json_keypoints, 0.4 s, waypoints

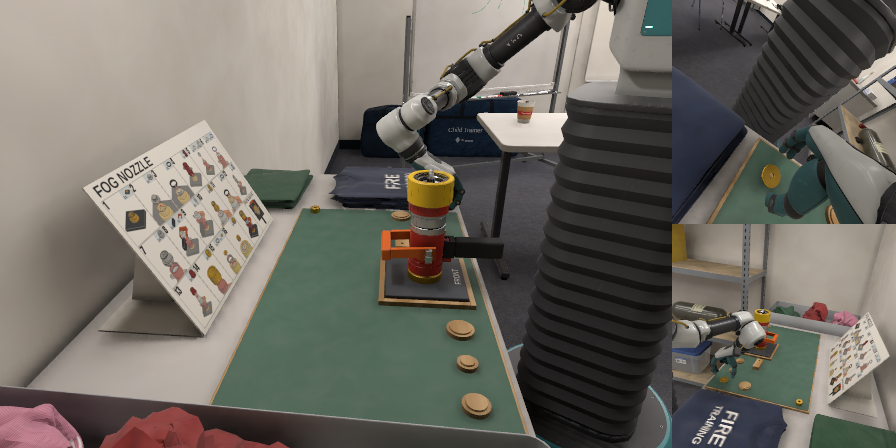R 242 -381 57, -2 4 -100, -50 87 4, 58, tips 15 10 124, 23 84 125, 6 82 125, -10 40 66, -22 39 60. Base. Camera 1241 59 490, -72 -55 -42, -60 80 -2
{"arm": {"points": [244.3, -385.2, 176.7, 261.7, -414.7, 55.3, 223.1, -347.4, 58.3], "thumb": [15.2, 10.4, 124.3], "index": [23.5, 83.5, 125.4], "middle": [5.9, 82.5, 125.1], "ring": [-9.8, 40.3, 65.9], "little": [-21.6, 39.1, 59.7]}, "base": [0.0, 0.0, 0.000]}

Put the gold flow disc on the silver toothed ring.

{"arm": {"points": [244.2, -384.6, 171.3, 260.0, -411.5, 50.0, 224.5, -349.6, 52.7], "thumb": [15.2, 15.3, 124.2], "index": [23.4, 80.4, 125.3], "middle": [5.9, 79.9, 125.1], "ring": [-9.9, 40.2, 65.4], "little": [-21.4, 39.2, 59.3]}, "base": [0.1, 0.0, 0.000]}
